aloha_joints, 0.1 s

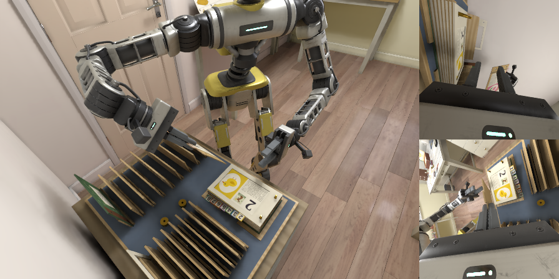R joints 74 81 -66 97 -52 76 -7, 429 -312 258, 16 69 -71, 40 -70 -59, 2. L joints 21 20 -58 96 -1 8 -59, 438 -102 124, 51 -85 12, -4 12 99, 36. Torso joints 385. Base. Camera 804 -340 642, -69 14 -71, 28 96 -7
[0.364, 0.348, -1.009, 1.667, -0.021, 0.132, -1.029, 0.33, 1.284, 1.407, -1.158, 1.691, -0.906, 1.331, -0.121, 0.01, 0.385, 0.000, 0.000, 0.000]

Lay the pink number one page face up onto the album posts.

[0.319, 0.285, -0.968, 1.582, -0.026, 0.335, -1.085, 0.33, 1.264, 1.330, -1.219, 1.636, -0.803, 1.260, -0.115, 0.00, 0.387, 0.000, 0.000, 0.000]
